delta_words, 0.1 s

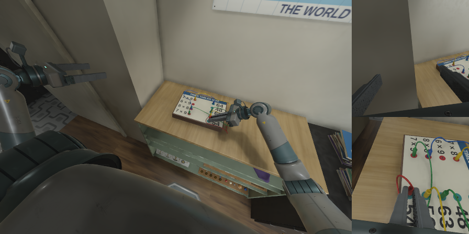R 221 590 428, -63 71 32, 45 -1 89, 11. L -367 297 484, 57 36 74, 80 -4 -59, 128. Base. Camera 1470, 0 80 60, 100 0 0

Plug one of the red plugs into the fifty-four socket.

R down 10 close 11 L right 0 tipaway 0 B500500500
